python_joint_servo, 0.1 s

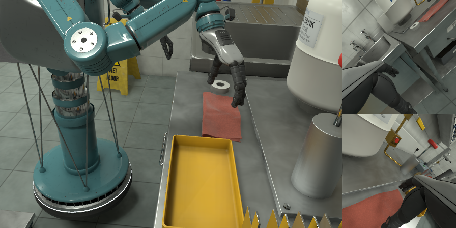R joints 53 40 -28 96 14 -110 71, 563 -408 933, 1 -2 -100, 50 -86 2, 96, tips 16 -11 123, 21 104 124, 4 104 125. L joints 68 5 -92 123 24 -115 103, 345 -34 863, 0 0 -100, -100 0 0, 96, tips 15 12 123, 21 -106 124, 4 -106 125. Torso joints 271. Camera 474 -1013 1241, -5 84 -54, 100 8 4
right.servo_j([0.925, 0.697, -0.486, 1.681, 0.252, -1.925, 1.243])
right.gripper.move(0.096)
right.move_thumb(0.016, -0.011, 0.123)
right.move_index(0.021, 0.104, 0.124)
right.move_middle(0.004, 0.104, 0.125)
left.servo_j([1.180, 0.093, -1.603, 2.151, 0.416, -2.011, 1.792])
left.gripper.move(0.096)
left.move_thumb(0.015, 0.012, 0.123)
left.move_index(0.021, -0.106, 0.124)
left.move_middle(0.004, -0.106, 0.125)
torso.move(0.271)

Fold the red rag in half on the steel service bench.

right.servo_j([0.936, 0.672, -0.496, 1.662, 0.210, -1.969, 1.296])
right.move_index(0.021, 0.105, 0.124)
right.move_middle(0.005, 0.104, 0.125)
